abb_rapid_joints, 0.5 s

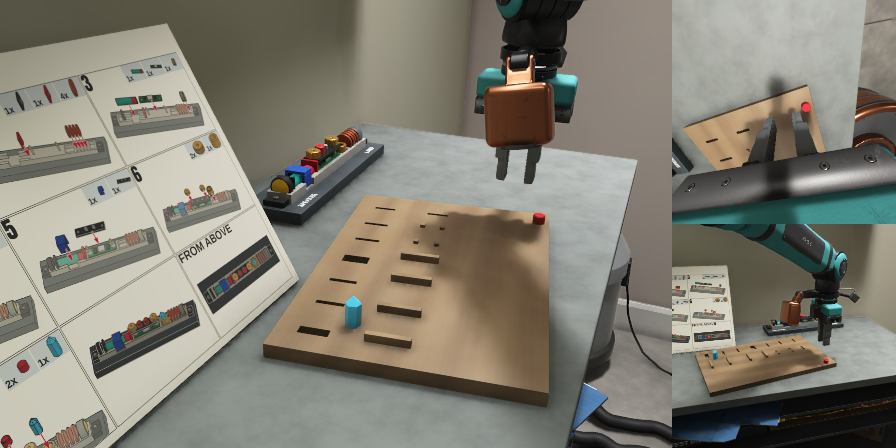R joints 37 5 107 0 67 -144, 561 -373 77, 1 0 -100, -95 -30 -1, 23. Camera 218 395 358, 58 -71 -40, -77 -64 1
MoveAbsJ [36.7,4.8,107.4,0.2,67.1,-144.4], vmax, fine, tool0;
g_MoveTo 23.0;

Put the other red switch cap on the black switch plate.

MoveAbsJ [39.0,3.8,112.5,-0.2,63.3,-146.4], vmax, fine, tool0;
